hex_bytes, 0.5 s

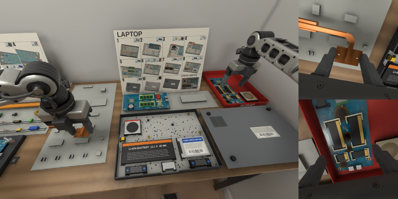R 415 373 468, 0 100 -1, 100 0 10, 90. L -227 358 204, 0 100 0, 99 0 10, 48. Base. Head -6 46. Camera 441, 0 72 70, 100 0 0

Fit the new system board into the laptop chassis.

7CF41F8007EF80843B2D98008008008008008009E0800800800800800
